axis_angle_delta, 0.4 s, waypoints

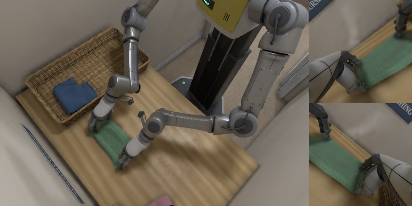R 693 -22 24, 7 1 -100, 98 16 7, 62, tips 15 27 134, 24 98 137, 7 112 136, -11 113 131. L 674 182 23, 7 0 -100, -99 -9 -7, 74, tips 14 -22 134, 25 -103 135, 7 -121 134, -12 -120 130. Base. Camera 809 440 1089, -31 -34 -89, -80 60 6

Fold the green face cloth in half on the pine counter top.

right position: 1.5 1.2 3.9; rotation: -0.11 0.83 0.55 5.0; gripper: 6.3; thumb: 0.0 0.0 0.0; index: 0.0 0.1 0.0; middle: 0.0 0.1 0.0; ring: 0.0 0.0 0.0
left position: 1.6 -1.0 4.1; rotation: -0.01 0.79 -0.61 4.6; gripper: 7.4; thumb: 0.0 0.0 0.0; middle: 0.0 0.0 0.0
base: 0.0 0.0 0.0
